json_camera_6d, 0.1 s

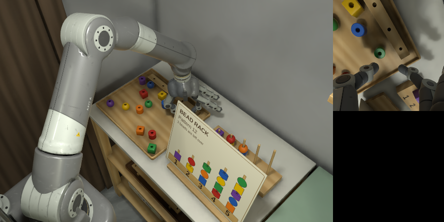R 73 -6 1362, 10 64 76, 99 -14 -1, 45, tips 0 -35 175, 30 125 157, 0 33 178, -30 124 157. Base. Camera 1116, -5 -64 -77
{"arm": {"position": [0.073, -0.006, 1.362], "rotation": [-0.097, -0.758, 0.645, 0.991, -0.137, -0.012], "gripper": 0.045, "thumb": [0.000, -0.035, 0.175], "index": [0.030, 0.125, 0.157], "middle": [0.000, 0.033, 0.178], "ring": [-0.030, 0.124, 0.157]}, "base": [0.000, 0.000, 0.000]}

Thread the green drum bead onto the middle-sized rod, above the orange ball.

{"arm": {"position": [0.055, -0.015, 1.379], "rotation": [-0.042, -0.769, 0.638, 0.995, -0.093, -0.047], "gripper": 0.045, "thumb": [0.000, -0.036, 0.175], "index": [0.030, 0.125, 0.156], "middle": [0.000, 0.033, 0.178], "ring": [-0.030, 0.124, 0.157]}, "base": [0.000, 0.000, 0.000]}
